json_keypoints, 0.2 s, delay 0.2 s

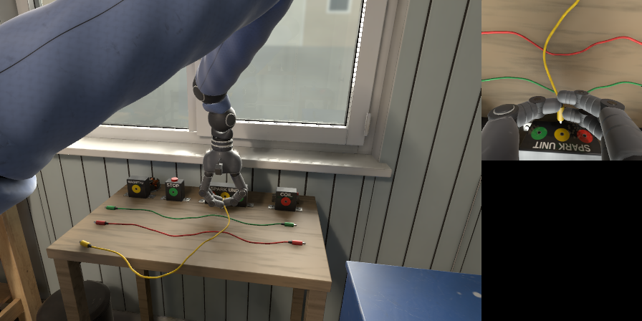R 620 -631 43, -1 0 -100, 28 96 0, 0, tips 0 -13 159, 15 2 160, -15 12 161. Base. Camera -171 -557 467, 93 -15 -34, -15 -99 2
{"arm": {"points": [621.2, -631.2, 162.5, 617.6, -641.1, 42.6, 623.2, -621.9, 42.5], "thumb": [0.0, -12.9, 158.7], "index": [15.2, 2.0, 159.9], "middle": [-15.2, 11.9, 160.6]}, "base": [0.0, 0.0, 0.000]}

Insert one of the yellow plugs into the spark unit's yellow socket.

{"arm": {"points": [621.2, -630.8, 159.7, 618.2, -640.7, 39.8, 623.8, -621.5, 39.7], "thumb": [0.0, 4.1, 147.7], "index": [15.2, -10.0, 150.9], "middle": [-15.2, -4.1, 151.6]}, "base": [0.0, -0.1, 0.000]}
